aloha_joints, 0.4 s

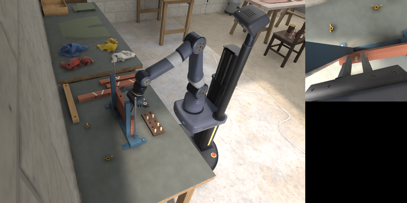R joints -6 23 87 -1 51 0, 555 49 952, 34 3 -94, 10 -99 1, 28. Torso joints 400. Base. Camera 841 846 1789, -35 -66 -67, -91 41 7
[-0.101, 0.400, 1.510, -0.009, 0.882, 0.004, 0.25, 0.400, 0.000, 0.000, 0.000]

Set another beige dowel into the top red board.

[-0.091, 0.331, 1.535, 0.003, 0.918, -0.002, 0.25, 0.400, 0.000, 0.000, 0.000]
